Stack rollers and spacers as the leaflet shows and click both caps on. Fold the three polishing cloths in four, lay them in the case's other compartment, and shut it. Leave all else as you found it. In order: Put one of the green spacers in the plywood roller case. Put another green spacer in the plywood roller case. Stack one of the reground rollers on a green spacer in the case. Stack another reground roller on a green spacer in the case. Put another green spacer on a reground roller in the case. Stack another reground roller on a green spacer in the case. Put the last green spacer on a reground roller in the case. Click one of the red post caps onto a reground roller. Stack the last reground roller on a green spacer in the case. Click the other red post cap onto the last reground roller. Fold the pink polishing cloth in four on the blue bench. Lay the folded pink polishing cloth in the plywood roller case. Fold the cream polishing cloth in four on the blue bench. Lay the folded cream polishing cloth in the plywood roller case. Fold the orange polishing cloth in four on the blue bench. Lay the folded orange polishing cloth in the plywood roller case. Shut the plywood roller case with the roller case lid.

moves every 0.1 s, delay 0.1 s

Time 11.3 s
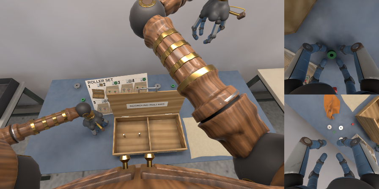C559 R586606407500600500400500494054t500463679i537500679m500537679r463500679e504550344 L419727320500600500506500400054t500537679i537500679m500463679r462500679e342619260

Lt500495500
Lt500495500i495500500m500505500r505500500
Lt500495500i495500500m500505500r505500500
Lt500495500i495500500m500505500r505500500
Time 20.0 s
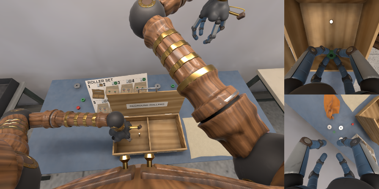C559 R585606407500600500400500494054t500463679i537500679m500537679r463500679e504550344 L468709298500600500575500434026t500522679i524500679m500476679r477500678e365630294

L500503499
L500503499
L501503499
L501502499
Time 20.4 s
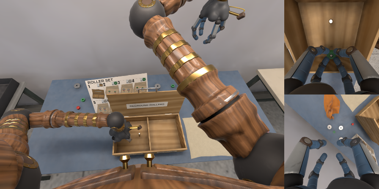C559 R585606407500600500400500494054t500463679i537500679m500537679r463500679e504550344 L468710298500600500575500433026t500522679i524500679m501476679r478499678e365630294

L501502499
L501503499
L501503499
L501503499
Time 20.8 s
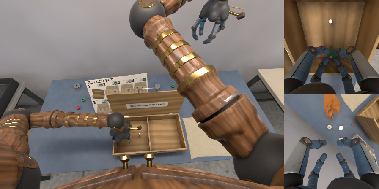C559 R585606407500600500400500494054t500463679i537500679m500537679r463500679e504550344 L468712298500600500575500433026t500522679i524500679m501476679r478499678e366630294

L500503499
L500502499t501490495i485498492m500518490r512500494
L501502499
L501503499
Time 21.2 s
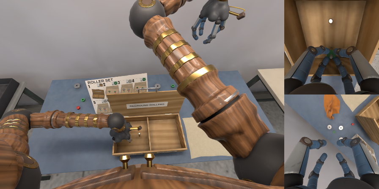C559 R585606407500600500400500494054t500463679i537500679m500537679r463500679e504550344 L468713298500600500575500433026t500522679i524500679m500476679r477500678e366630294

L500503499e499502497
L500503499
L501502499
hold
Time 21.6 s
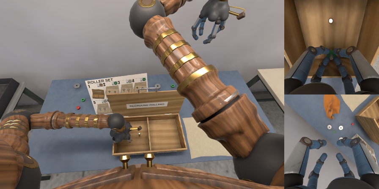C559 R585606407500600500400500494054t500463679i537500679m500537679r463500679e504550344 L468715298500600500575500433026t500522679i523500679m500476679r477500678e366631293

hold
Lt501493497i488499495m501513494r509499496
Lt500498499i496500498m500505498r503500499
Lt500501500i501500500m500499500r499500500
Li501500500m500499500
Lt500501499i502500499m500498499r498500499
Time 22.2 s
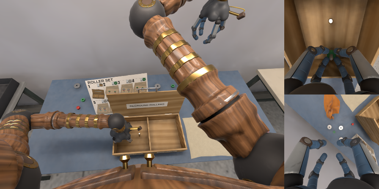C559 R585606407500600500400500494054t500463679i537500679m500537679r463500679e504550344 L468715298500600500575500433029t500523679i525500679m500474679r476500679e366631293

Lt500502499i502500499m500498499r498500499
Lt500504500i504500500m500496500r496500500
Li503500500m500497500r497500500
Lt500503500m500499500
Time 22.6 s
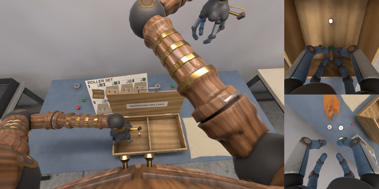C559 R585606407500600500400500494054t500463679i537500679m500537679r463500679e504550344 L468715298500600500575500433035t500526679i528500679m500471679r473500678e366631293

Lr499500500
Lt500501500
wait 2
L501493499
L501486499
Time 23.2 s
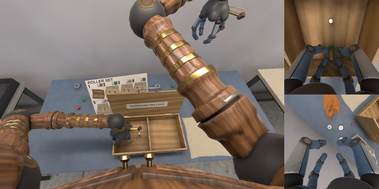C559 R585606407500600500400500494054t500463679i537500679m500537679r463500679e504550344 L468715298500600500575500433038t500529679i529500678m500471679r472500678e366631293

L500478499e497495503
L500472499e497495503
L496468499e494491503
L491466501t500503500i503500500m500497500r496500500e489486502
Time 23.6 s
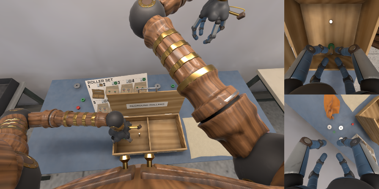C559 R585606407500600500400500494054t500463679i537500679m500537679r463500679e504550344 L468706298500600500575500433038t500529679i529500678m500471679r472500678e365629294

L480472503t500509500i509500500m500491500r491500500e481480495
L471481504t500514500i514500500m500486500r486500500e472475487
L463488505t500516500i516500501m500484501r484500501e466469480
L458492506e464464475
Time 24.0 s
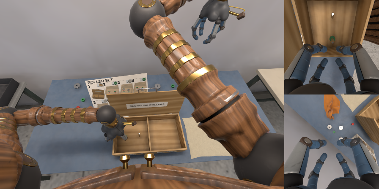C559 R585606407500600500400500494054t500463679i537500679m500537679r463500679e503550344 L460694300500600500575500433053t500537679i536500678m500464678r464500678e356621291

L456493507m500493500e465463470
L456493507e468463468
L457493508i501500500e472463468
L458494509e477464469
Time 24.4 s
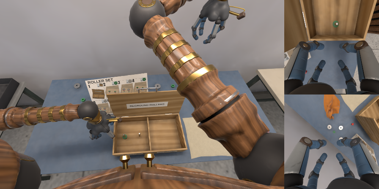C559 R586606407500600500400500494054t500463679i537500679m500537679r463500679e504550344 L441690303500600500575500433076t500548679i547500679m500453679r453500679e341604278

L459495511e481466472
L459496513e484468474
L460497515
L460498518
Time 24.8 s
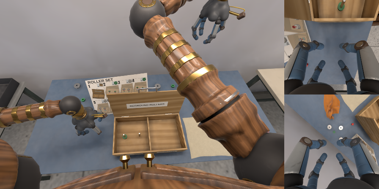C559 R586606407500600500400500494054t500463679i537500679m500537679r463500679e504550344 L422688308500600500574500433076t500548679i547500679m500452679r453500679e332589265

L460498519
L460498518e495481485
L460498518
L461499518
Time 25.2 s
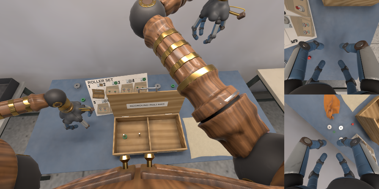C559 R586606407500600500400500494054t500463679i537500679m500537679r463500679e504550344 L403688317500600499575499433076t500548679i548500679m500452679r453500679e328578257

L461498519
L461498520e498490494
L462499521
L465499522
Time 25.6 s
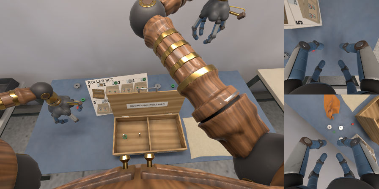C559 R586606407500600500400500494054t500463679i537500679m500537679r463500679e504550344 L386688326501600500574499433076t500548679i548500679m500452679r453500679e327571253

L470500526
L474501529
L480502533
L485503538
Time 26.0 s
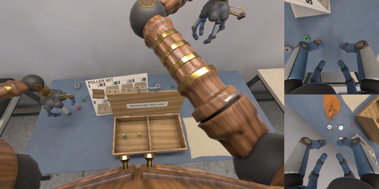C559 R586606407500600500400500494054t500463679i537500679m500537679r463500679e505550345 L371688338501600499575499433076t500548679i548500679m500452679r453500679e328569257

L488504541e507513531
L490504542
L491504542
L491504542
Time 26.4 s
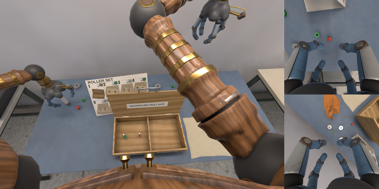C559 R586606407500600500400500494054t500463679i537500679m500537679r463500679e504550344 L365690356501600499575499433076t500548679i548500679m500452679r453500679e331573269

L491505542
L491505542
L491504542
L491504542
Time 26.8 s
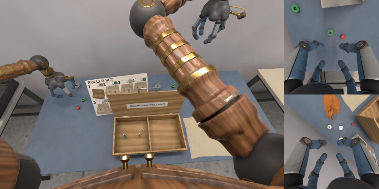C559 R586606407500600500400500494054t500463679i537500679m500537679r463500679e504550344 L361693375501600499575499433076t500548679i548500679m500452679r453500679e336577284

L491504542
L491505542
L492506541
L493509538
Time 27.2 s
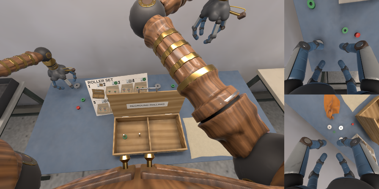C559 R586606407500600500400500494054t500463679i537500679m500537679r463500679e504550344 L356695395501600499575498433076t500548679i548500679m500452679r453500679e345582299

L495517529
L498526519
L500529510
L501528504
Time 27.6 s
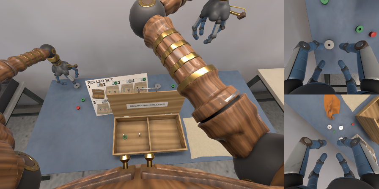C559 R586606406500600500400500494054t500463679i537500679m500537679r463500679e504550343 L354704408501600499575498433076t500548679i548500679m500452679r453500679e358591312

L501522501
L502515500
L502507499
hold
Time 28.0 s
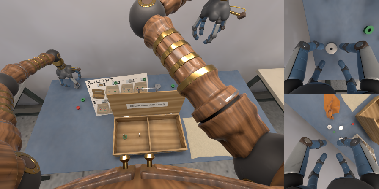C559 R586606406500600500400500494054t500463679i537500679m500537679r463500679e504550344 L354714410501600499575499433076t500548679i548500679m500452679r453500679e364598316

hold
hold
hold
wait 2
L501497498
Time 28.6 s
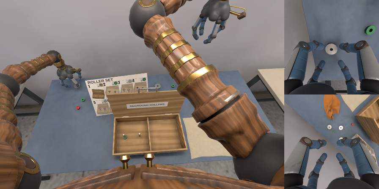C559 R586606407500600500400500494054t500463679i537500679m500537679r463500679e504550344 L354715410500600500575500433076t500548679i548500679m500452679r453500679e364598316

hold
hold
hold
R502500499
R507501499500500498500
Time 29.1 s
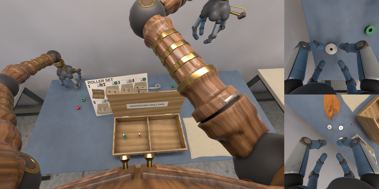C559 R586606407500600500400500494054t500463679i537500679m500537679r463500679e504550344 L354714410500600500575500433076t500548679i548500679m500452679r453500679e363598316

R516503499499500495500
R526505499498500493500
R536507500498500490500e512515508
R546507500497500486500e513517508 L502498499
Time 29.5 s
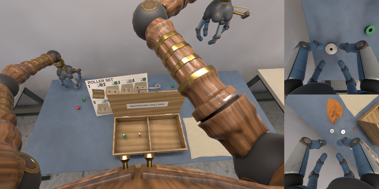C559 R594608407509600497401508494054t500463679i537500679m500537679r463500679e506553345 L354715410500600500575500433076t500548679i548500679m500452679r453500679e364598316

R555507499496499483500e516522509
R562507498495498481500e520528510
R568505497494497478500e522532510
R572503496493496476500e525535510
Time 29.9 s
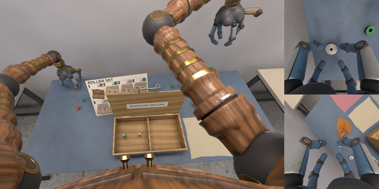C559 R620611406534594491406533490054t500463679i537500679m500537679r463500679e514561349 L354715410500600500575500433076t500548679i548500679m500452679r453500679e364598316

R575500496491495475500e527537508
R576498496490494475500e532538508
R576497496488493475500e533540505
R573496497487491475500e532542502
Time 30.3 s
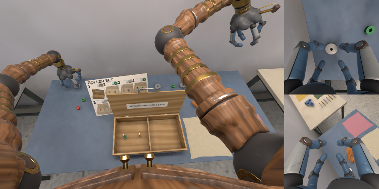C559 R654610404565574481424561476054t500463679i537500679m500537679r463500679e526576353 L354715410500600500575500433076t500548679i548500679m500452679r453500679e363598316

R569496499486490475500e532543499
R564497501484489476500e534542497
R558501504483488479500e534541494
R552504506483487481500e532540492
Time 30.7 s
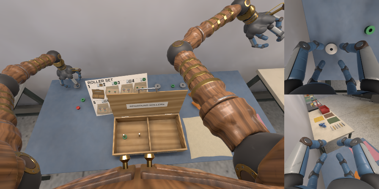C559 R684608405588542479453573450054t500463679i537500679m500537679r463500679e540592354 L354715410500600500575500433076t500548679i548500679m500452679r453500679e363598315

R547508506483487483500e530538490
R540511507484487485500e529535489
R534515508484487487500e527532488
R529517508485488489500e524529487
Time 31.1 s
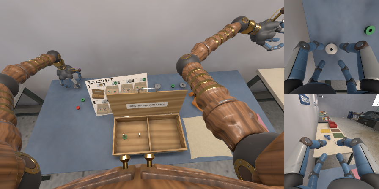C559 R703611408598516488480564426054t500463679i537500679m500537679r463500679e553606350 L354715410500600500575500433076t500548679i548500679m500452679r453500679e363598315

R523518507487490491500
R518518505488491493500
R514516504490492495500
R511513502493494497500
